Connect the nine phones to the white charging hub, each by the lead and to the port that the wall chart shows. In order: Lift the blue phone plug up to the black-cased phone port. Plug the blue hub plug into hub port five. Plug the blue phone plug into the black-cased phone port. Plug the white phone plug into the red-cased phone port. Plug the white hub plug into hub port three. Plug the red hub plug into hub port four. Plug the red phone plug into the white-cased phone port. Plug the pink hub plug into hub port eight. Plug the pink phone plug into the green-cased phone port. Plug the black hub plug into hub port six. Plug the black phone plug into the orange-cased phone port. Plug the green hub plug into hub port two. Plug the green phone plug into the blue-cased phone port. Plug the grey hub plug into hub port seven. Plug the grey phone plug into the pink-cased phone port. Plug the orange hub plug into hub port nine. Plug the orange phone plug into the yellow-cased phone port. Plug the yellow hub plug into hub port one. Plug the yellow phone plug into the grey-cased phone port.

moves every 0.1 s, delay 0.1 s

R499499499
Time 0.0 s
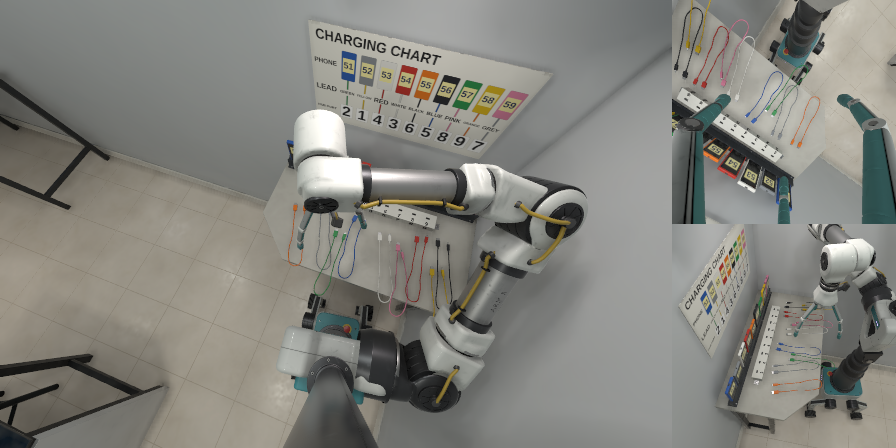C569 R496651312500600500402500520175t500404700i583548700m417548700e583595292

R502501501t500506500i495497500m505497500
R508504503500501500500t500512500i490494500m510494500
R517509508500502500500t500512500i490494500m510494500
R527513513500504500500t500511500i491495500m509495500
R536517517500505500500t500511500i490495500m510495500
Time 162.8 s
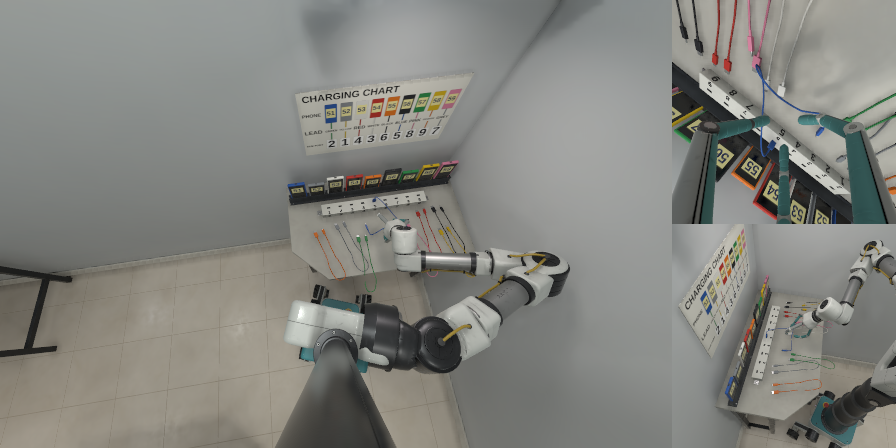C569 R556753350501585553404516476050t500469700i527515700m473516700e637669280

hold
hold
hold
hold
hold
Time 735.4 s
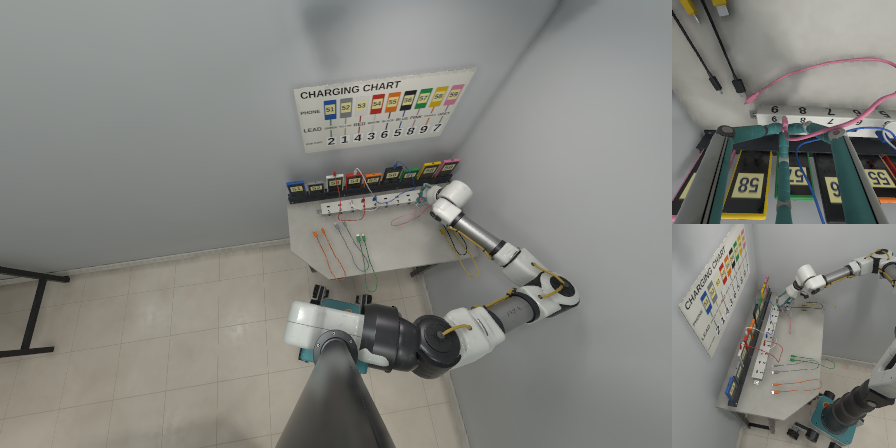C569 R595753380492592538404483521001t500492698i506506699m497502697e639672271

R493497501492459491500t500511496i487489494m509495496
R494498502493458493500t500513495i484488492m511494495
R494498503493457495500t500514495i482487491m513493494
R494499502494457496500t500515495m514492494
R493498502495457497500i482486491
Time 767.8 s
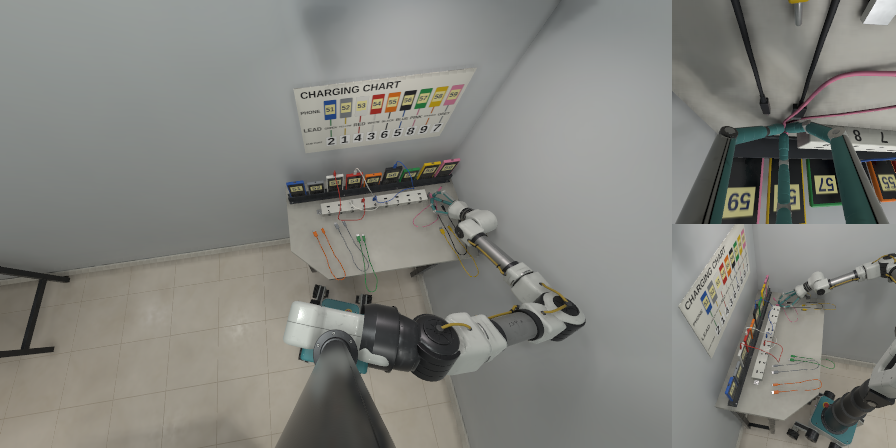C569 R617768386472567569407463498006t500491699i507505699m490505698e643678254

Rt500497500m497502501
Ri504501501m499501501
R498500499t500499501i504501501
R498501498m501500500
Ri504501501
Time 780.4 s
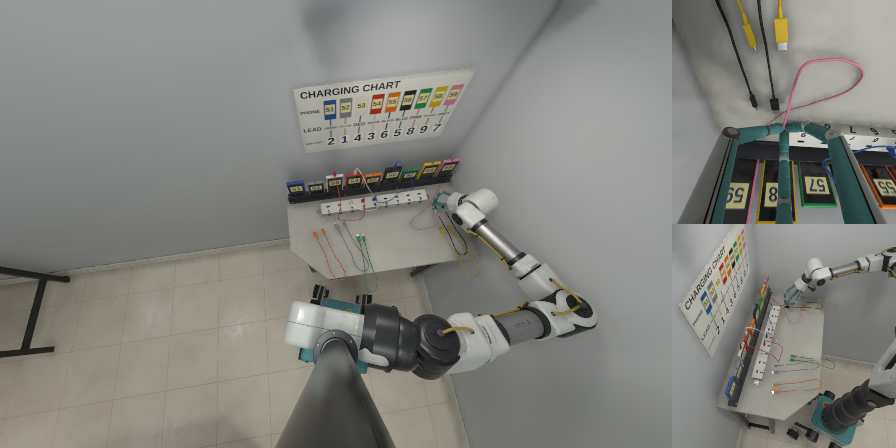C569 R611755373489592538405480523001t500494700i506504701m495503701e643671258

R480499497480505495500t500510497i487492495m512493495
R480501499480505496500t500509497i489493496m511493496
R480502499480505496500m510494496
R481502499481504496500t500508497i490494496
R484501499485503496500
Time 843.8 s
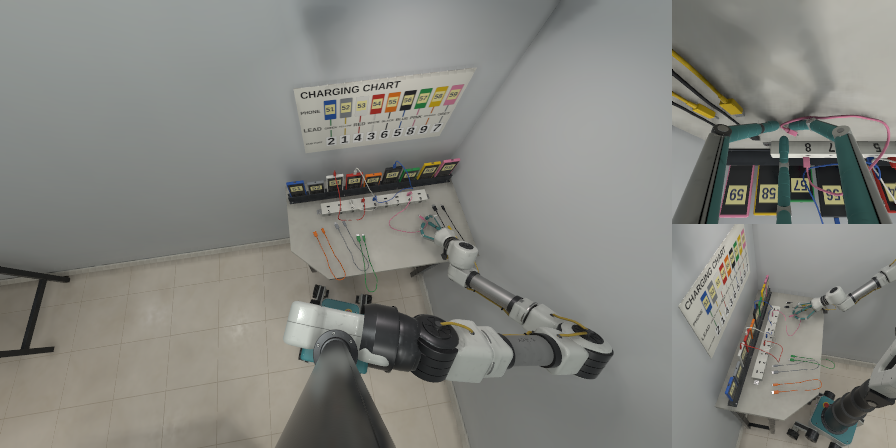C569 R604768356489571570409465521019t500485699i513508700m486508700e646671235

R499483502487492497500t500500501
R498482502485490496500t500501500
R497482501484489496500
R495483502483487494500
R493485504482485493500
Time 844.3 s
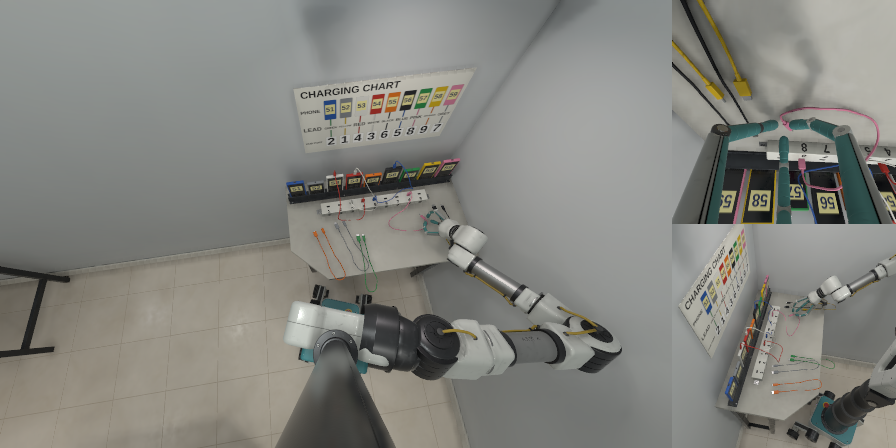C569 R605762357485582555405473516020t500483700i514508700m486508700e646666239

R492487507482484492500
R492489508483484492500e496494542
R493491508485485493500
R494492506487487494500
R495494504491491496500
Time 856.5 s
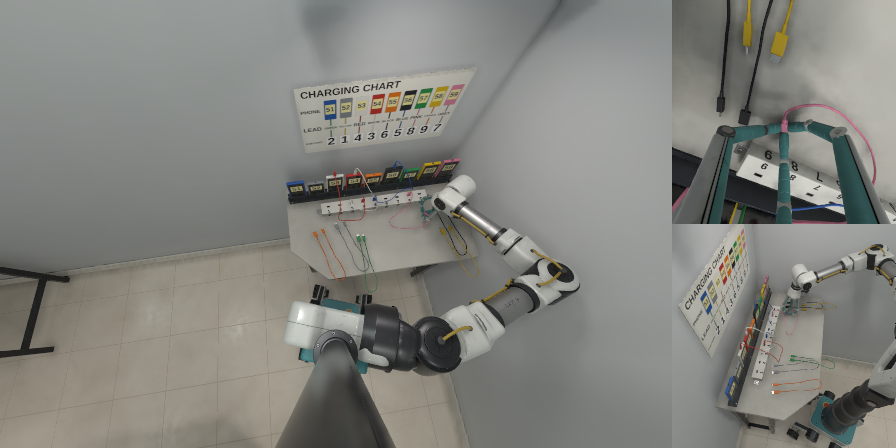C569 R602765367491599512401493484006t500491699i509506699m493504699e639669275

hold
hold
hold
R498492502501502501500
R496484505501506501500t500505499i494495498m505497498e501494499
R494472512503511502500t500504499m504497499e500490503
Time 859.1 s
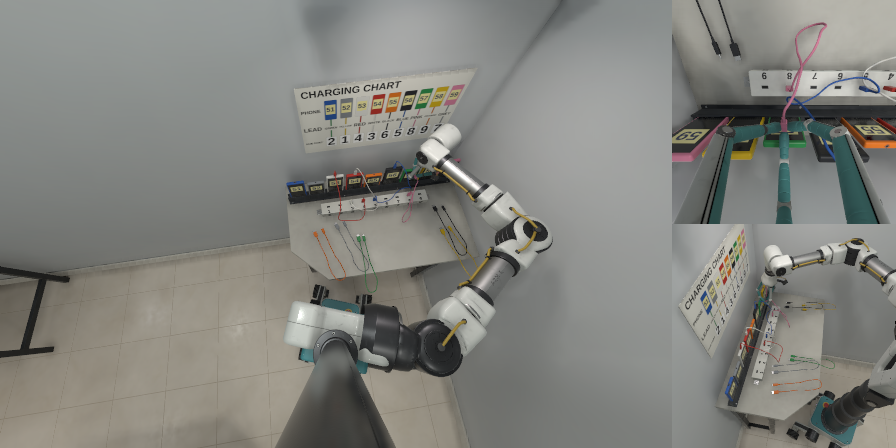C569 R586737399498599517407492535007t500490699i509506699m493504699e622660302

R497497510502500500500i496497499
R497495506503500500500
R498493504505500500500m503498499
R498493502505500501500
R498494501507500501500
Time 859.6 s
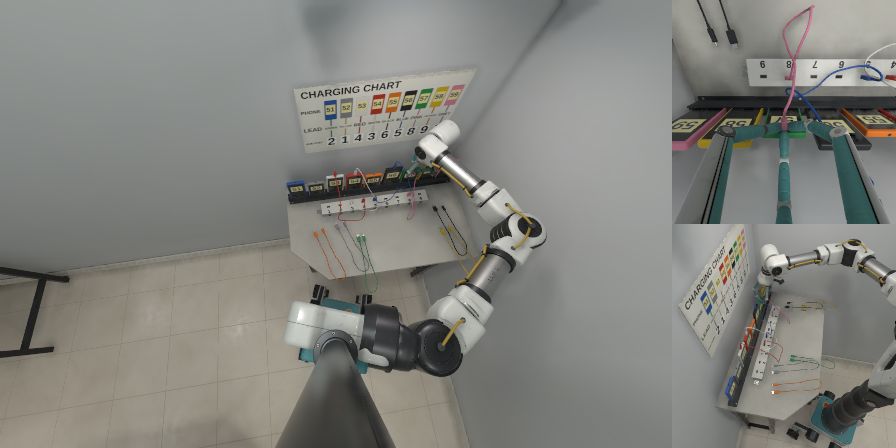C569 R585735404497598520407490535005t500491699i510506700m496503698e621660303

R498495501508500501500
R499495501509500501500
R499495501510500502500
R499496501511500502500
R498497500512500502500
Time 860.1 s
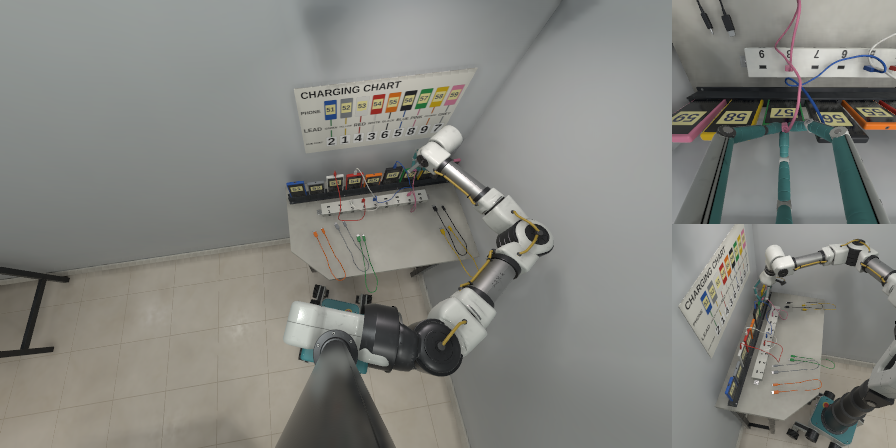C569 R585734405495595531407485533004t500491699i510506700m496502697e625661299

R499498499513500502500
R499498498513500502500e515506478
R499499497509500502500
hold
hold
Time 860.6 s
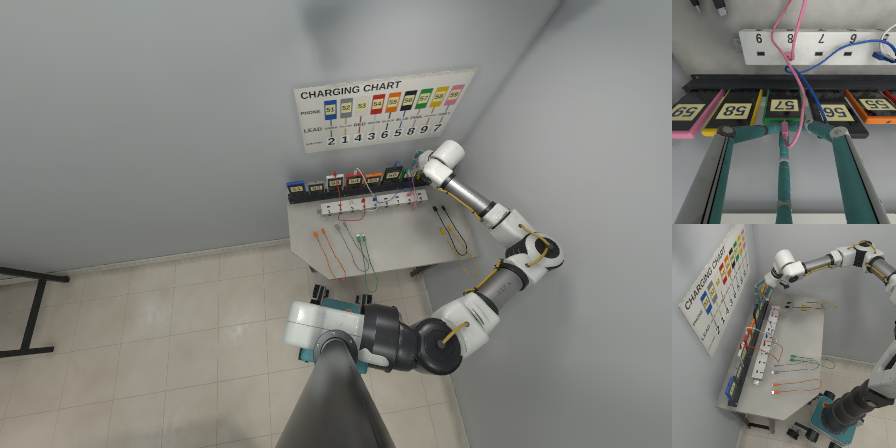C569 R585733407492588547408476530004t500491699i510507700m496502697e631664290

hold
hold
hold
R499498496t500504499i495496498m501499500
R499496492t500505498i493495497m503498499
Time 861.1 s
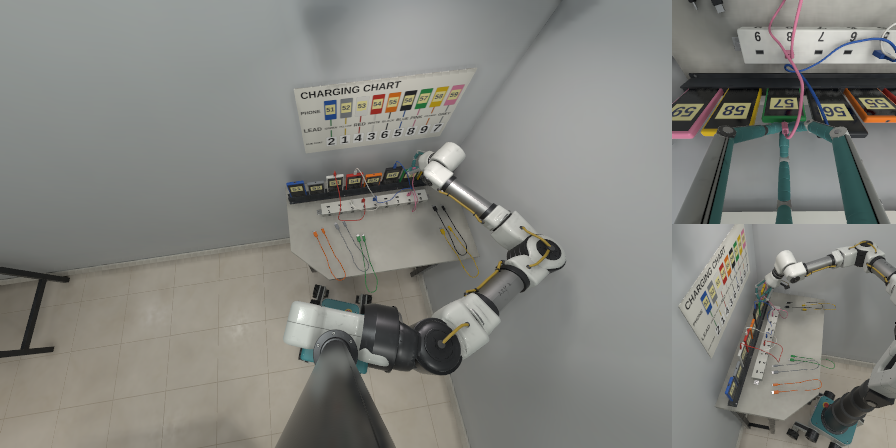C569 R585733407492588548408475530004t500491699i510507700m496502697e631664290

R500492491i492494497m504498499
R500488493499500499500t500506499m503498499
R499487502492500498500t500507498i491493496m504497498
R497490509484500497500t500508497i489492495m506496497
R495493514480500497500t500509497i488491495m507496497
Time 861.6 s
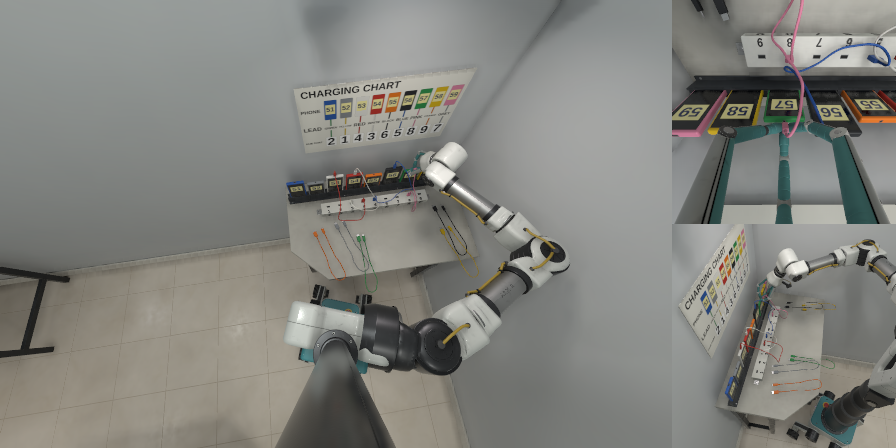C569 R585730405493589546408477530002t500492699i509507699m498501697e632663290

R495496513480500497500t500510496i487490494m508495496
R496497508487500498500t500511496i486489493m509495496
Ri485489493
Ri485488493m509494496
Rt500511496m510494496
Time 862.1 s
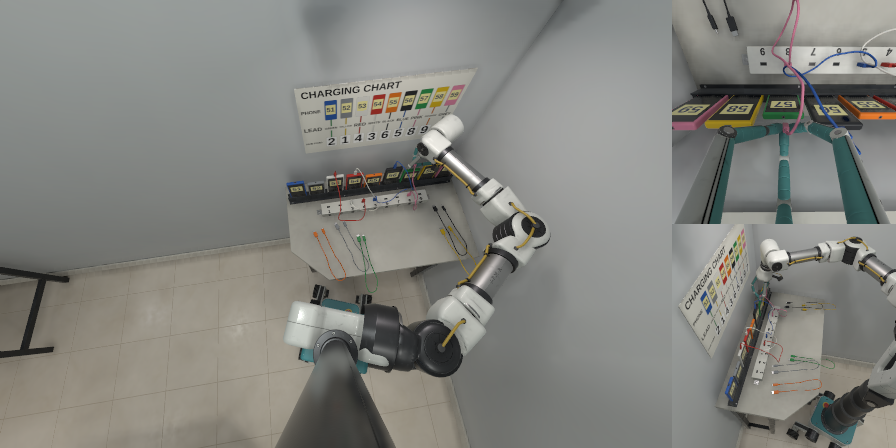C569 R585730407496597524407487534000t500493698i508508699m499501697e621658303

hold
Rt500512495m510494495
Rt500511496i486488494m509495496
R500500494t500508497i489490495m506497497
R502501487t500507498i491491496m504498498
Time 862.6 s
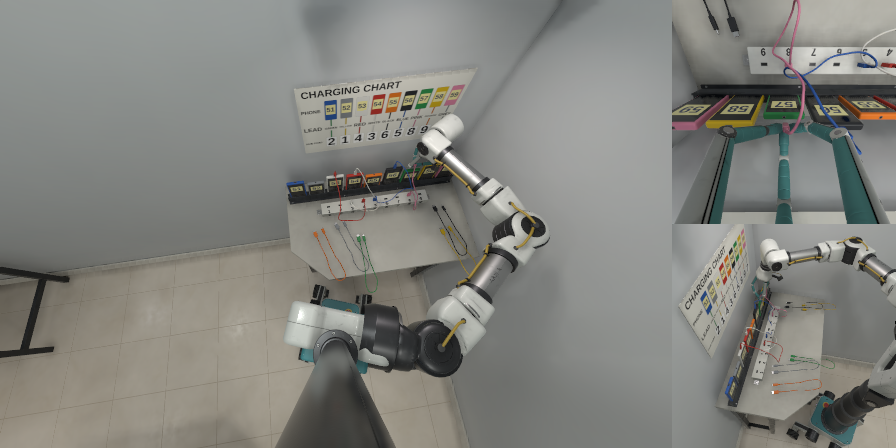C569 R585729407496597524407487534000t500493698i508508699m499501697e621658304

R503505484499500499500t500506498i492491496m503498498
R503507486498500499500t500505499i493492497m503499499
R501509493m502499499
R499509499500500500500i494493497
R498506502505500501500t500505498
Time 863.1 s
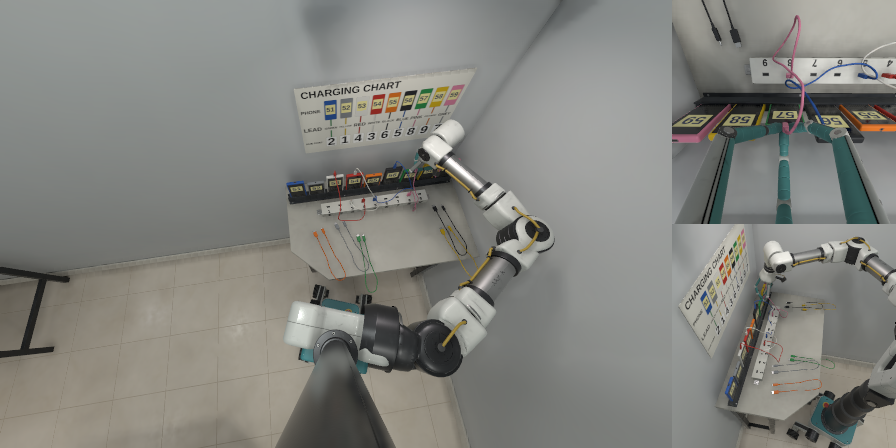C569 R586732403497597523407489535001t500492699i508507699m498501697e623659301

R498502504509500501500
R499499503514500502500i495493497m502499499
R499498502518500503500e520508474
R499499499519500503500m501500500
R499500498517500503500
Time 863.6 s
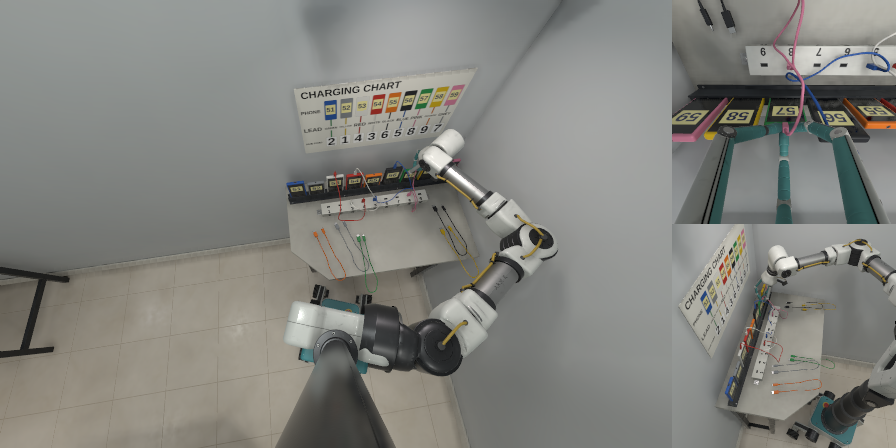C569 R586733405495593536407482533002t500492699i509507699m498501697e628662295

R498499498512500502500
Ri493494497m502499499
Rt500503499i495496498m499500500
hold
hold
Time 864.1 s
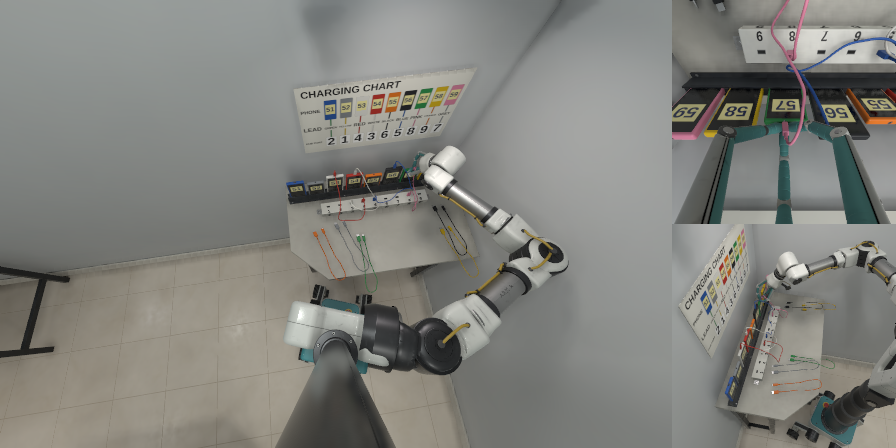C569 R585733406492586551408475529002t500492699i509507699m498502697e632665288

Rm501500500
hold
R499498497499500500500
R499496495498500500500
R500491495496500499500
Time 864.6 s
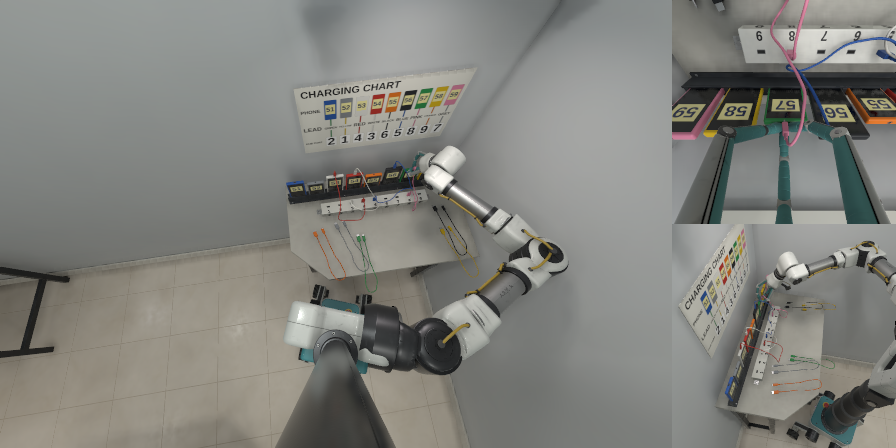C569 R585733406492586550408475529003t500492699i509507699m497502698e632665288

R499489497492500498500
R499488503486500497500
R497492507481500497500
R496494510478500497500
R496496508480500497500
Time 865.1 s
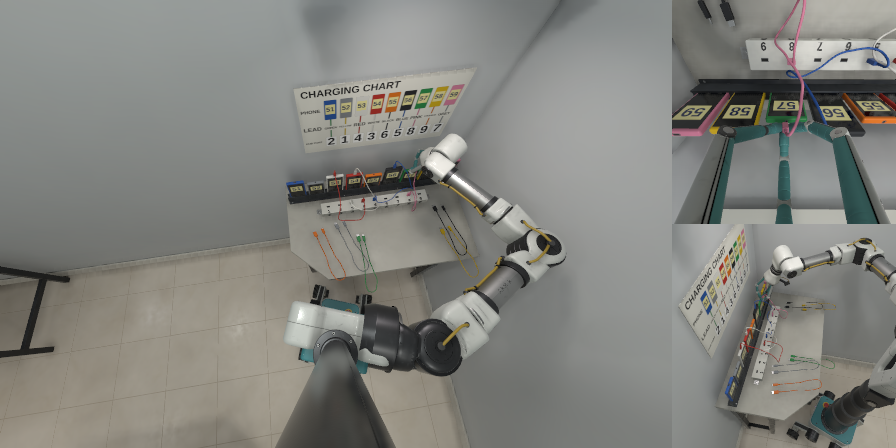C569 R586730406494592538407481532003t500492699i509507699m498502698e628660295

hold
R498496501
R499498498499500499500
hold
R499499499
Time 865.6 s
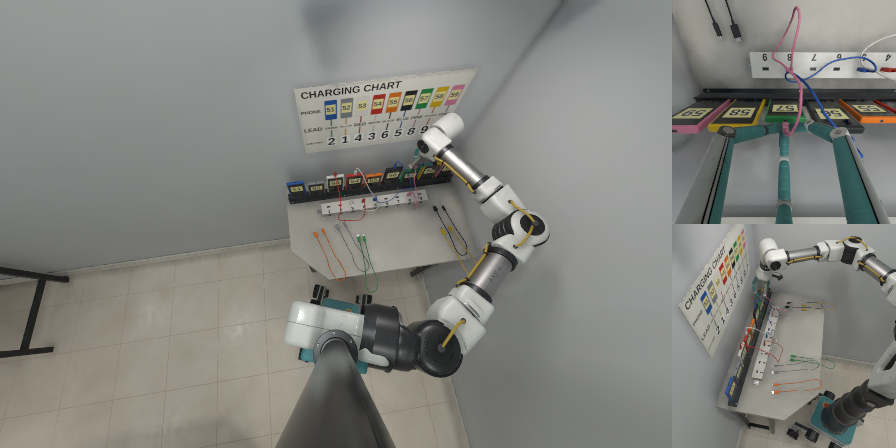C569 R586730406497598521407489535003t500492699i509507699m498502698e620657304

hold
R499499501496500500500
R499499502491500501500
R499499504488501502500
R498499505487501502500
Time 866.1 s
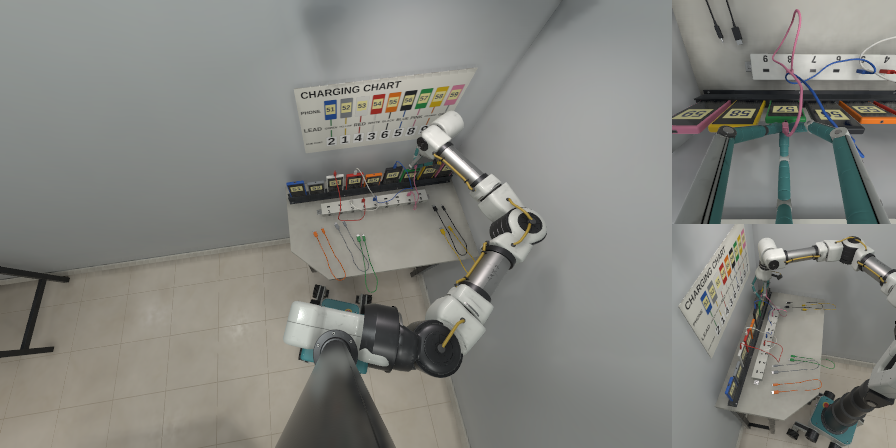C569 R586730407496599517407491535003t500492699i509507699m498502698e618657307

R498500503491500501500
R497500501495500500500
R498501500
R499501499
hold
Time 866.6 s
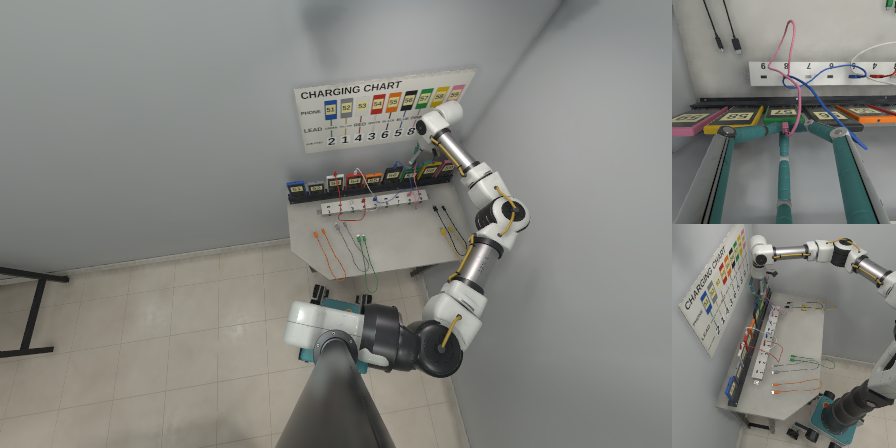C569 R586731407495600504407494537003t500492699i509507699m498502698e610656313

hold
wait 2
R499499500
hold
R498500501
R498500500
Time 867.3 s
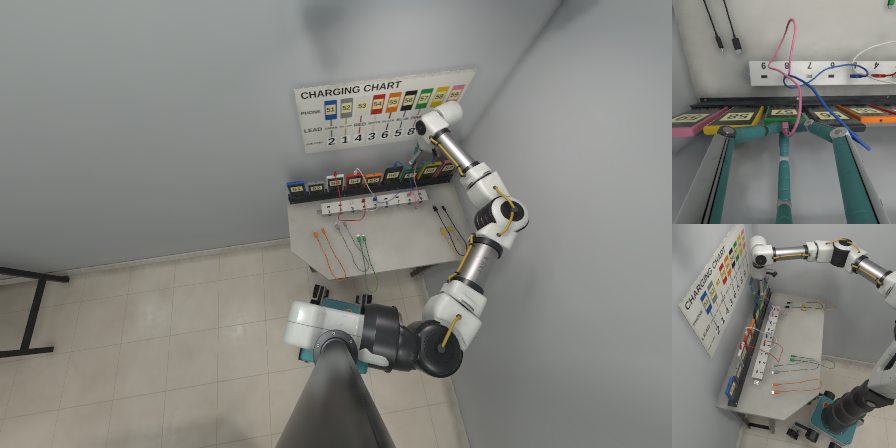C569 R586731407495600504407494537003t500492699i509507699m498502698e610656314

R498501500
hold
hold
R499501499
hold
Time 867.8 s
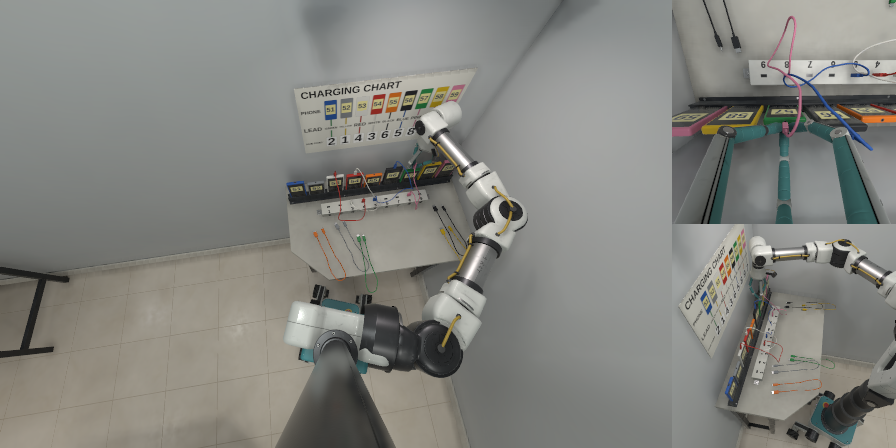C569 R586732408495600504407494537003t500492699i509507699m498502698e609657314

R499501499
R498500499
hold
hold
hold
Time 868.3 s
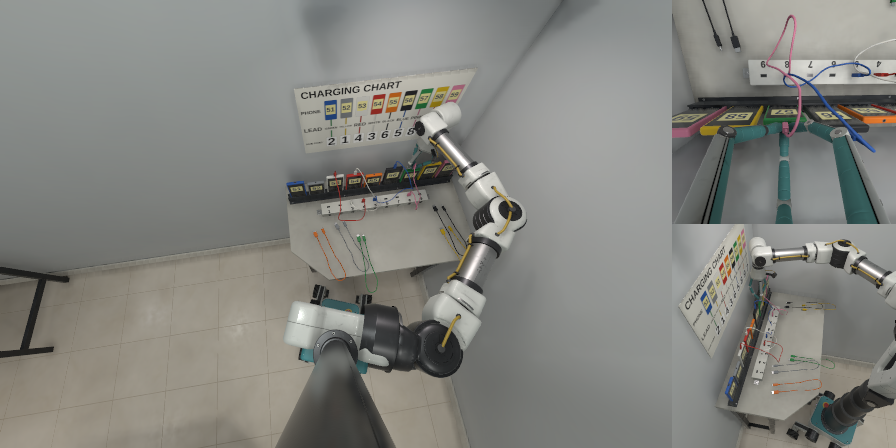C569 R585733408495600504407494537003t500492699i509507699m498502698e609657314

hold
R499499499t500504499i495494498m501499500
R499500499
hold
R498500499t500506498i493494497m502499499
R498500499t500504498i494495497m501499499
Rt500505498i493494497m502499499
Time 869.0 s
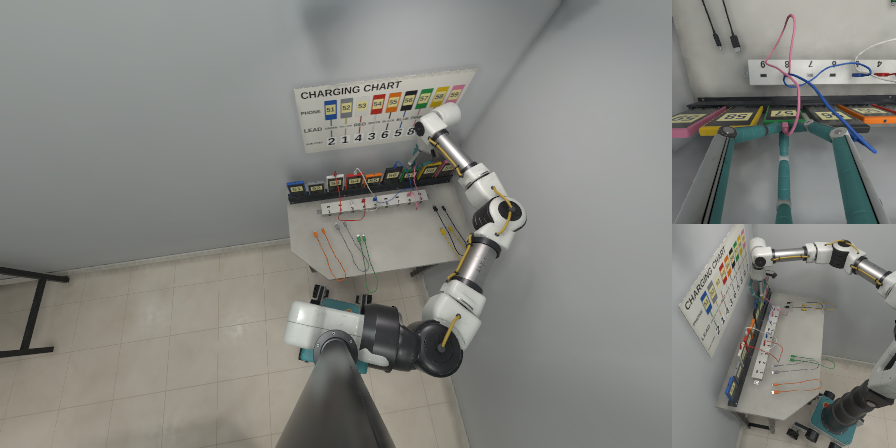C569 R586733408495600504407494537002t500492699i509507699m498501698e609657314

Rt500506498i492493497m504498498
Rt500507498
hold
Ri491492496
Rt500507498m504497498
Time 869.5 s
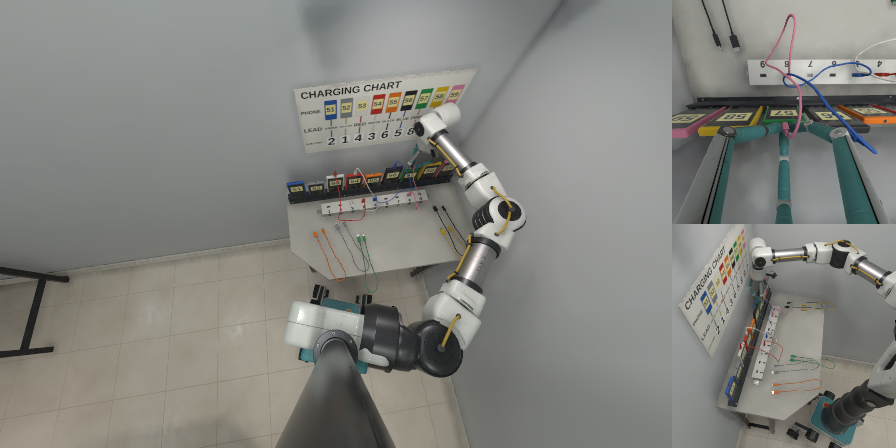C569 R585733408495600504407494537001t500492699i508507699m498501697e609657314

hold
Rt500509497i488490495m507496497
R499500499500498500500t500511496i486489494m509495496
R499500499500497500500i486489493
R498501500500500500500t500512496i485488493m509495496
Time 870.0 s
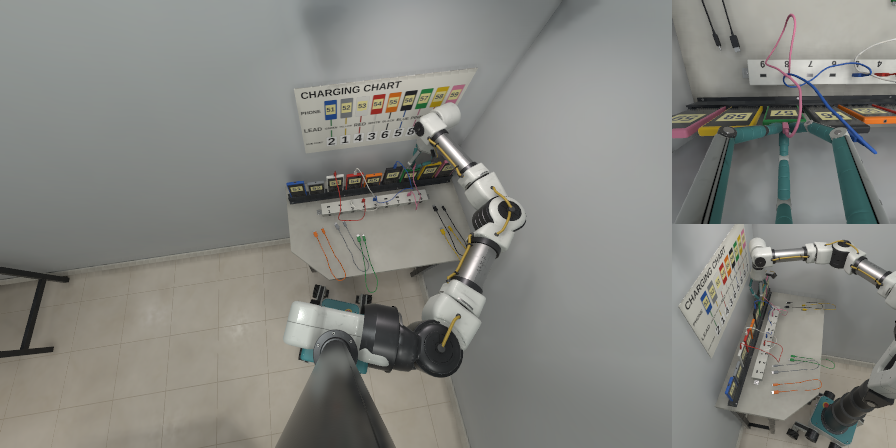C569 R585733408495600504407494536000t500492699i508507699m499501697e609657314

R498501500500504500500t500512495i484487492m510494495e498499501
R498501500500502500500t500514495i483486492m512494495
R499501499500498500500
R499502499500497500500
R499502499500500500500
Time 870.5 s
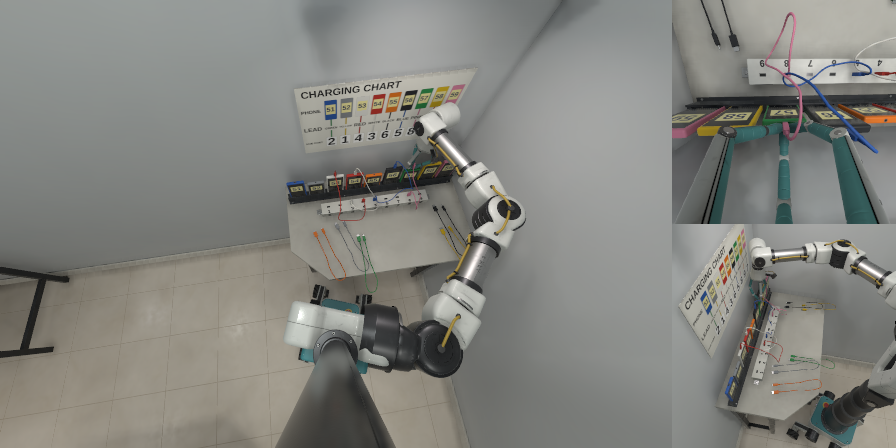C569 R585734408495600504407494535000t500493698i508507699m499500697e608657315

R498502499500502500500
hold
hold
hold
Rt500513495i484488492m512493494
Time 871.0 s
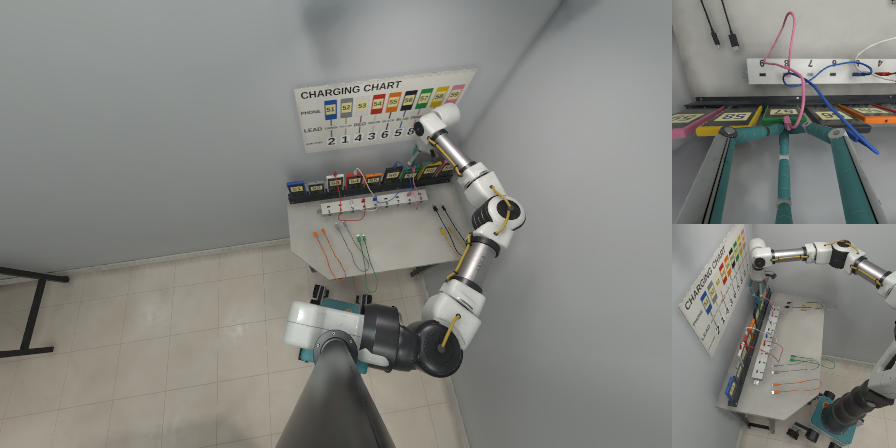C569 R585734408495600504407493537000t500494698i505506698m500500697e608657315

hold
Rt500499501i501498501m496502503
Rt500502501i499496501m497501503
hold
Rt500506500i495496500
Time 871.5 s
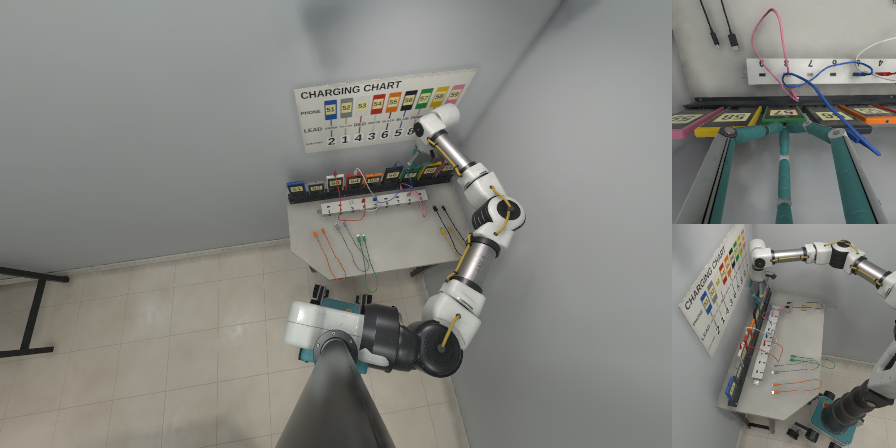C569 R585735408495600504407493537000t500492700i507505700m498502699e608657314

Rt500504499i495497498m503497499
Rt500506497i492496496m506495497
R499499499t500507497i492495496
Ri492496497
hold
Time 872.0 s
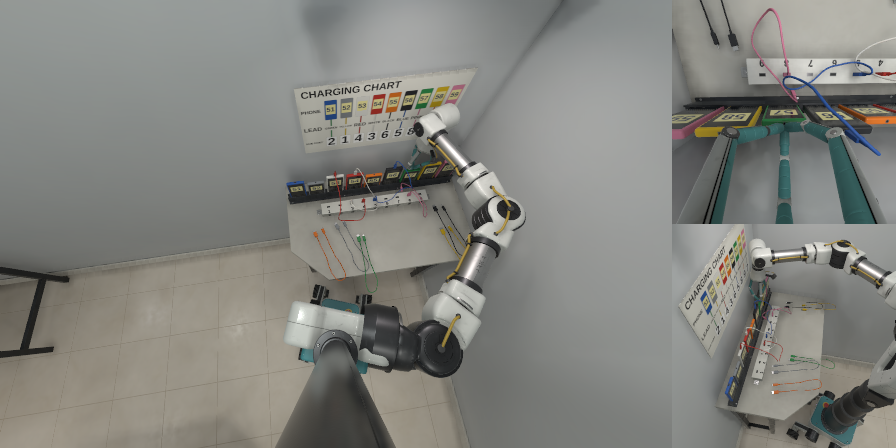C569 R585735408495600504407493537000t500494700i506503700m497503699e608657314

Rt500506498
hold
Ri493496497m506496498
hold
Rt500505498
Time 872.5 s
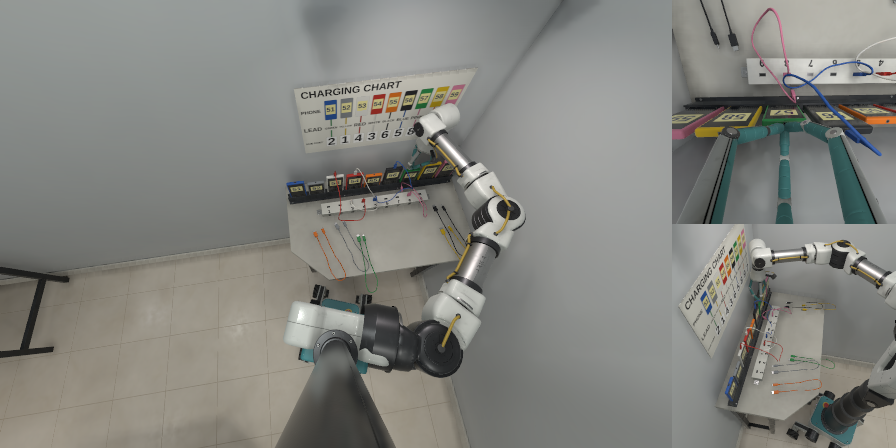C569 R585735408495600504407493537000t500494700i506503700m497503699e608657314

Rm505496498
hold
hold
hold
R499494498i494497497
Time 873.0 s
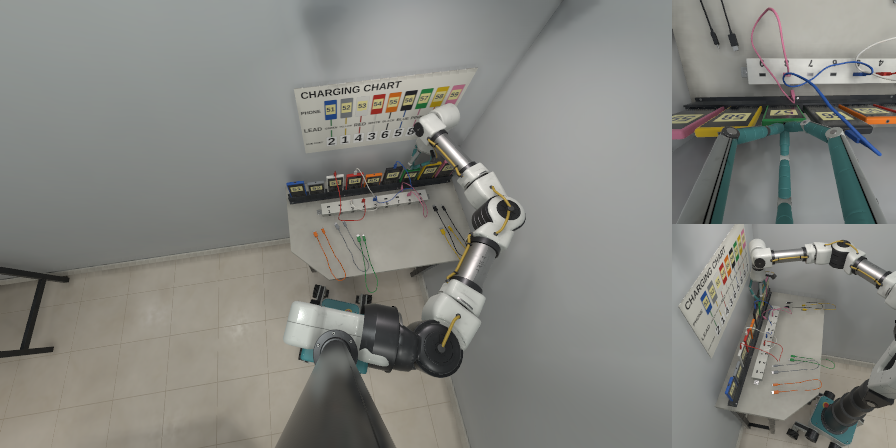C569 R585735408495600504407493537000t500494700i507503700m497503700e608657314

R500491495501499500500t500502498i497498498m501498498
R505488488503493500500t500495499i503502499m494502499
R512489479505486500500t500490500i507505500m489505500
R519493469508476500500i508505500m490506501
R524498464510469501500i505503501m494504501
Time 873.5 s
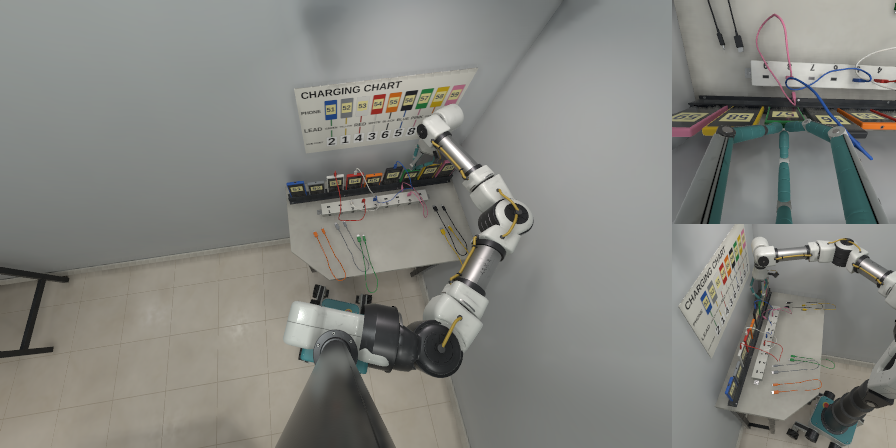C569 R587732405494600507405493530009t500488699i510505699m492505699e614656310

R524507466510464503500e541508454
R521514472507462505500e529510463
R517520478505461506500i499500500e518510475
R514523482505460507500m500499500
R514523483506460507500t500501500m501499500
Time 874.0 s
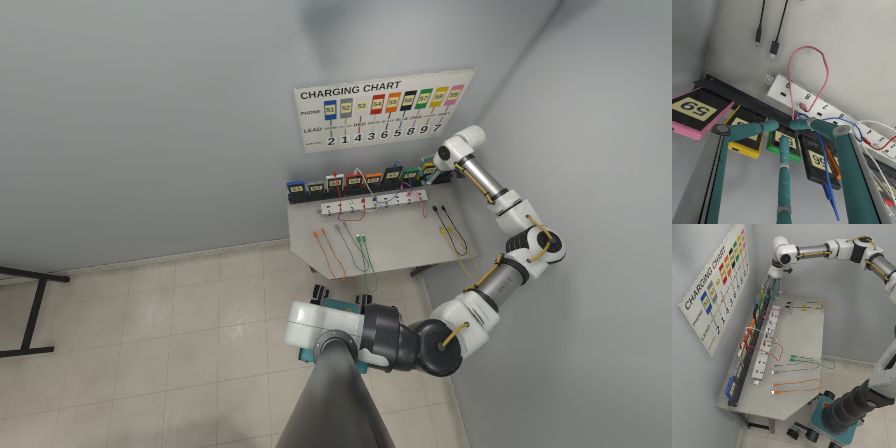C569 R596736393484598514403487478020t500484699i515508700m486509700e629660294

R513523483507462507500
R509523485506468506500
R503524489505475505500
R497524493503483503500
R493524496501489501500
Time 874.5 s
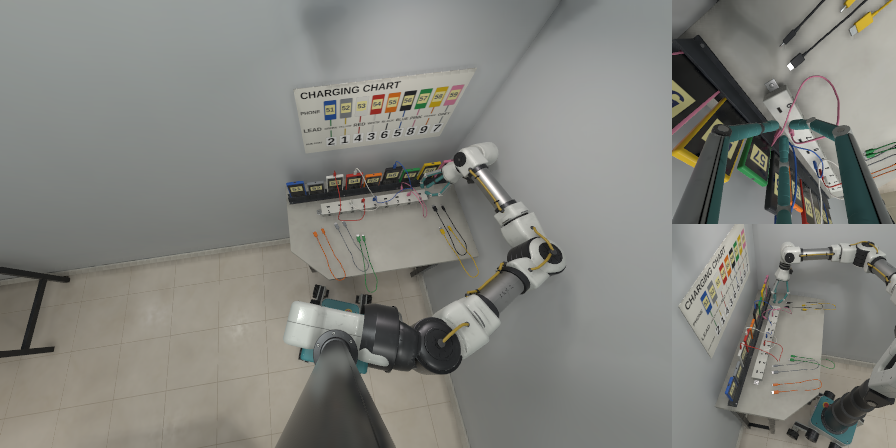C569 R600746387468594509429483432018t500485699i514508700m487508700e632666288

R492520498500493500500
R493516498e495506507
R496509499500498500500
hold
hold
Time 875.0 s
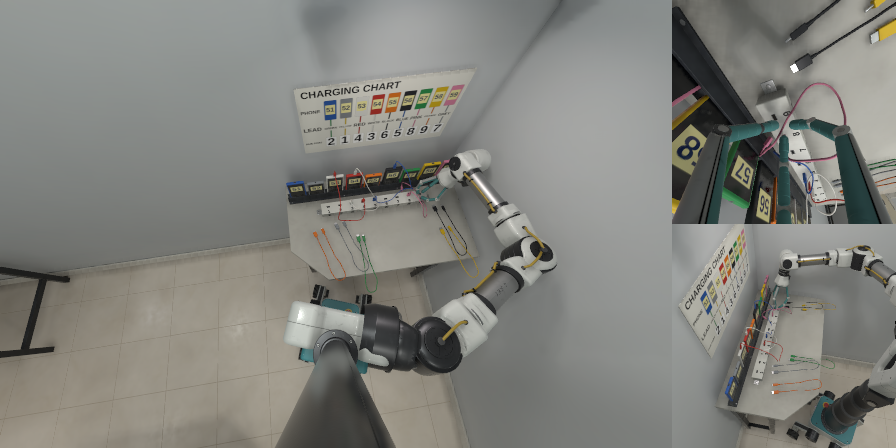C569 R598755385466594506437482424018t500485699i514508700m487508700e630669290

hold
R497502499501500499500
R495505500
R493508500
R493508501
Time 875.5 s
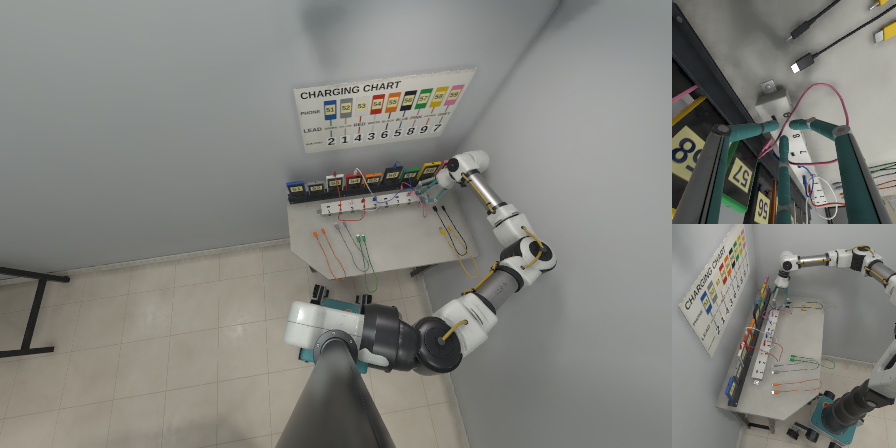C569 R597757386466594507437483424018t500485699i514508700m487508700e630670290

R494507500
R496505500
hold
hold
R499499499
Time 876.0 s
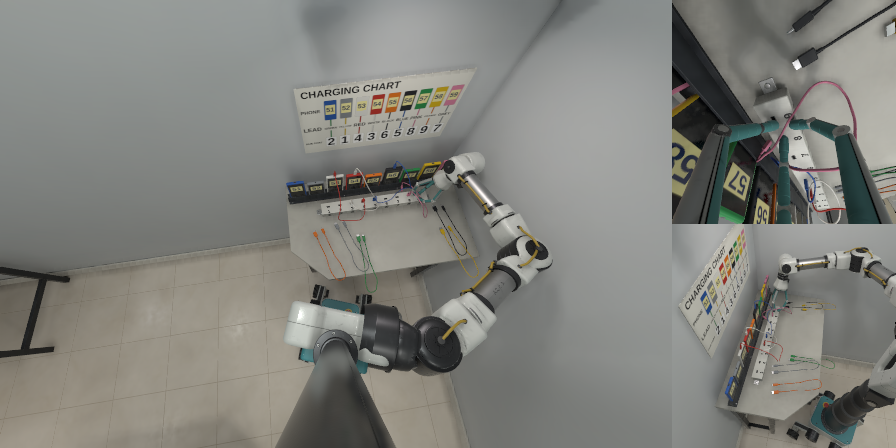C569 R595759386466594507437483424018t500485699i514508700m487508700e629671291

Rt500505500i495497500m504497500
R499499499
Rt500505500i495497500m505497500
Rt500505500i495497500m505498500
Rt500505500i495497500m505498500
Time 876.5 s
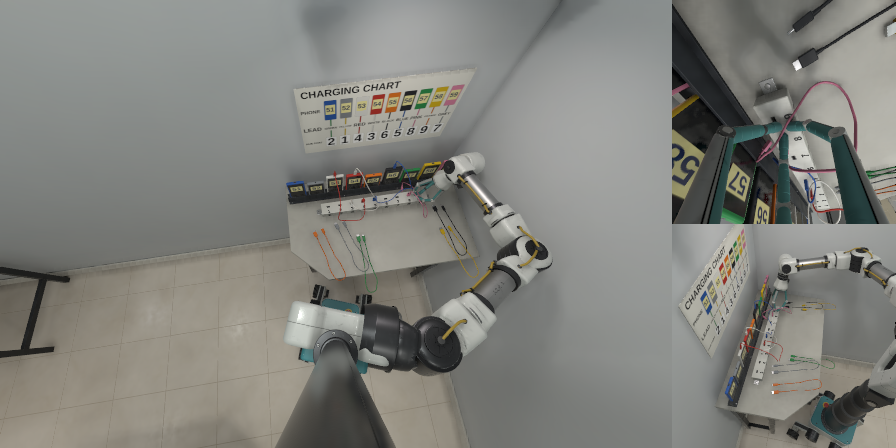C569 R595760386466594507437483424006t500490699i508505700m492504700e629672291

Rt500505500i495497500m505498500
R499496499t500505500i494497499m505497500
R498493500500501500500t500506500i493496499m505496500
R498487501500502499500t500507499m506496499
R498482503500504499500t500506498i493495497m506495497
